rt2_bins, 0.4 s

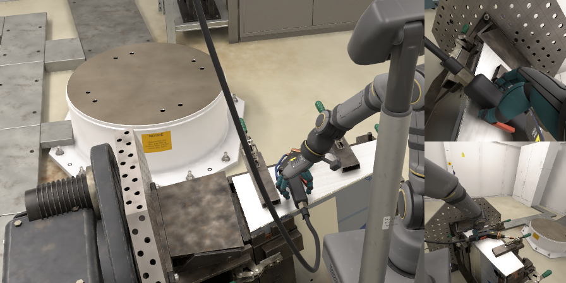R 339 206 877, 1 -15 -99, 10 98 -15, 43, tips 13 11 105, 18 66 106, 3 67 105. Camera -1010 616 2075, 80 -11 -59, -16 -99 -3

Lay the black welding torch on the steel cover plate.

0 132 132 173 128 128 128 35 128 118 128 128 140 128 128 139 128
